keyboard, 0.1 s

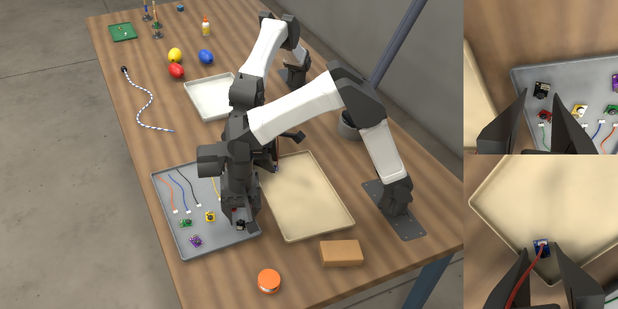R 103 814 837, 20 98 -1, -24 4 -97, 42. L 9 811 639, 0 99 12, -100 0 -4, 42. Camera 834, -1 68 73, 100 2 0

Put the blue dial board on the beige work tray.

R> a7 r14 s4 k2 q1 j1 z8 L> d1 f2
